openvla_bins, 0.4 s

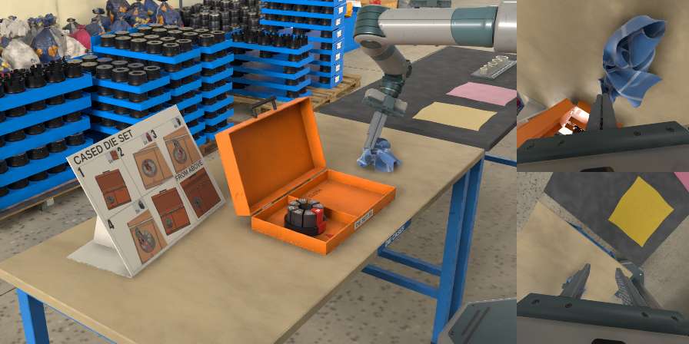R 563 -437 2133, 0 92 40, 99 5 -10, 60. L 344 -82 1973, -36 93 -7, 92 36 16, 2. Base. Camera 1589, 0 -92 -40

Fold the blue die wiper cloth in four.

128 128 128 128 128 128 120 124 126 118 158 113 90 0 128 128 128
